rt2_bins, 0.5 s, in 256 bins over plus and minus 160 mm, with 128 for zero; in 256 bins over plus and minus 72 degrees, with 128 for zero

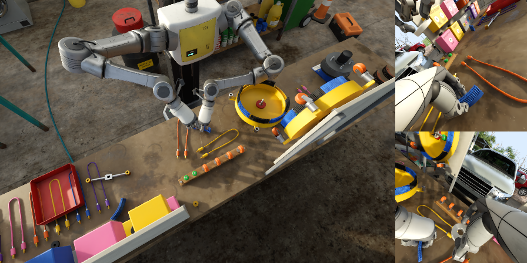R 535 -258 215, -4 16 -99, 97 25 0, 23, tips 15 23 122, 17 76 124, 7 48 71, -11 45 62. L 494 -176 43, 0 0 -100, -74 68 -1, 13, tips 16 -34 134, 26 -63 135, 7 -64 135, -11 -44 71. Base. Camera 939 -448 1024, -39 21 -90, 48 88 0

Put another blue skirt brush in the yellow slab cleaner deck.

0 128 128 128 128 128 128 235 128 128 128 128 128 128 128 128 128 128 128 128 128 128 128 128 128 128 255 129 125 127 127 132 128 128 132 128 128 128 128 128 128 128
